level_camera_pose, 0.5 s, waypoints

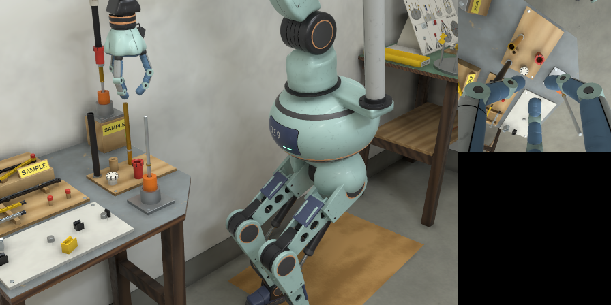R -235 437 1236, 1 100 0, 71 0 -71, 29, tips 0 -22 146, 20 12 146, -19 12 147. Camera 669, 0 44 90, 100 0 0
R441609559501600500571500429029t500500500i500500500m500500500

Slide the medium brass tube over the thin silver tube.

R436616572501600500571500429029
